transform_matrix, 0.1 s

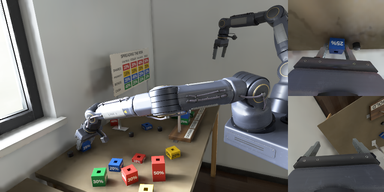R 578 -328 325, 17 2 -99, -11 99 0, 110. L 543 705 27, 55 17 -82, -29 96 0, 54. Base. Camera -318 910 493, 80 -52 -29, -56 -83 -6
right matrix: -0.979 -0.114 0.172 0.578 -0.113 0.993 0.015 -0.328 -0.172 -0.005 -0.985 0.325; gripper: 0.110
left matrix: -0.786 -0.287 0.548 0.543 -0.234 0.958 0.167 0.705 -0.573 0.003 -0.820 0.027; gripper: 0.054
base: 0.000 0.000 0.000

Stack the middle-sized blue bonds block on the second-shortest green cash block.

right matrix: -0.979 -0.114 0.172 0.578 -0.113 0.993 0.016 -0.328 -0.173 -0.004 -0.985 0.325
left matrix: -0.786 -0.288 0.548 0.542 -0.234 0.958 0.168 0.705 -0.573 0.004 -0.820 0.027; gripper: 0.033
